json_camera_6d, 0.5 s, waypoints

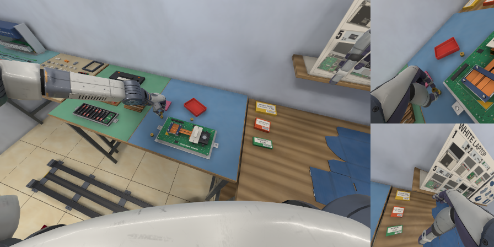R 416 -141 359, 0 59 81, 73 -55 40, 96, tips 15 -12 123, 21 106 124, 4 106 125, -13 107 122, -28 104 102. L -124 -57 685, 0 59 81, -54 68 -50, 3, tips 16 -34 124, 16 -59 125, 7 -45 63, -10 -43 56, -22 -42 51. Base. Head -5 54. Camera 574, 0 -59 -81
{"right": {"position": [0.416, -0.141, 0.359], "rotation": [-0.685, -0.590, 0.428, 0.729, -0.553, 0.404], "gripper": 0.096, "thumb": [0.015, -0.012, 0.123], "index": [0.021, 0.106, 0.124], "middle": [0.004, 0.106, 0.125], "ring": [-0.013, 0.107, 0.122], "little": [-0.028, 0.104, 0.102]}, "left": {"position": [-0.124, -0.057, 0.685], "rotation": [0.842, 0.434, -0.319, -0.539, 0.678, -0.500], "gripper": 0.003, "thumb": [0.016, -0.034, 0.124], "index": [0.016, -0.059, 0.125], "middle": [0.007, -0.045, 0.063], "ring": [-0.010, -0.043, 0.056], "little": [-0.022, -0.042, 0.051]}, "base": [0.000, 0.000, 0.000], "head": [-0.089, 0.941]}

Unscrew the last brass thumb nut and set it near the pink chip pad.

{"right": {"position": [0.416, -0.140, 0.360], "rotation": [-0.685, -0.590, 0.428, 0.729, -0.553, 0.404], "gripper": 0.096, "thumb": [0.015, -0.012, 0.123], "index": [0.021, 0.106, 0.124], "middle": [0.004, 0.106, 0.125], "ring": [-0.013, 0.107, 0.122], "little": [-0.028, 0.104, 0.102]}, "left": {"position": [-0.136, -0.064, 0.699], "rotation": [0.589, 0.655, -0.473, -0.808, 0.475, -0.348], "gripper": 0.000, "thumb": [0.017, -0.045, 0.121], "index": [0.017, -0.050, 0.122], "middle": [0.007, -0.045, 0.063], "ring": [-0.010, -0.044, 0.056], "little": [-0.022, -0.042, 0.051]}, "base": [0.000, 0.000, 0.001], "head": [-0.089, 0.941]}
